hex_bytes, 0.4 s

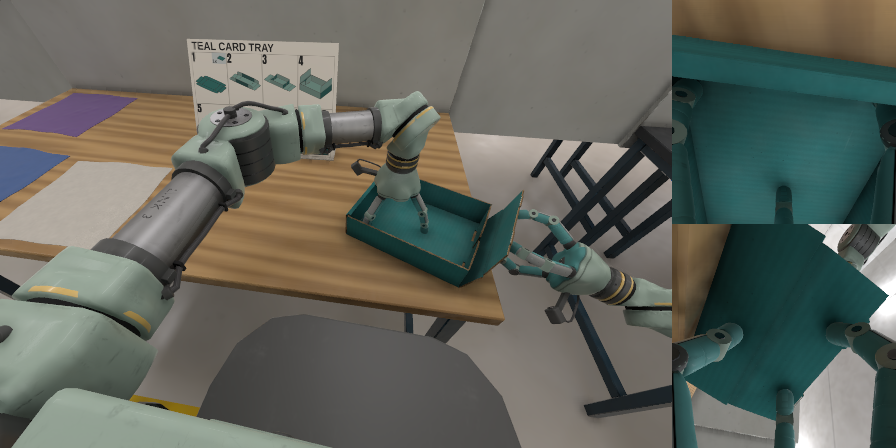R 325 393 310, -84 -11 52, 9 -99 -6, 81, tips 0 -48 146, 42 25 147, -42 25 147. L 125 460 428, 0 100 0, -10 0 100, 142, tips 0 82 147, 71 -41 147, -71 -41 147. Base. Head 10 48. Camera 1274, 0 75 66, 100 0 0

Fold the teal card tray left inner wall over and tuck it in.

8018318F0B0E7FD8006FD8008008007FC7F27FF8047F4801800800800800800800102800800800800800800800800800800800800800800
